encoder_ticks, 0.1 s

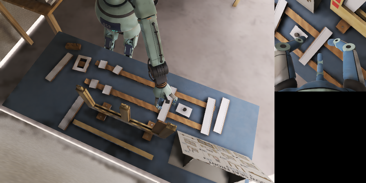R joints -46 55 84 4 12 124, 444 507 124, 23 36 -90, 16 -93 -33, 61, tips 0 -51 147, 28 16 147, -28 16 146. Torso joints 301. Base. Camera 793 458 1026, -36 -12 -92, -38 92 3
1530,2678,2999,2099,2185,3455,61,0,-51,147,28,16,147,-28,16,146,301,0,0,2048

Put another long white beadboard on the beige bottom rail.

1511,2740,2857,2052,2414,3557,61,0,-51,147,29,16,146,-28,16,146,301,0,0,2048
